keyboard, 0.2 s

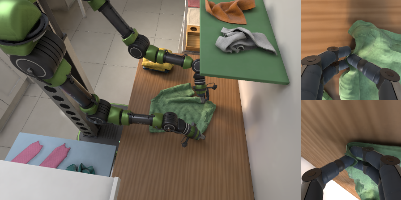R 265 938 333, 53 84 12, -75 40 53, 0, tips 0 -3 141, 12 8 145, -12 7 145. L 336 926 556, 43 89 -13, -30 1 -95, 0, tips 0 3 141, 12 -8 145, -12 -7 145. Base. Camera 1766, 0 86 51, 100 0 0

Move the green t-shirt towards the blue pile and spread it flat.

R> f1 s1 L> d5 f6 w13 k3 e1 j1
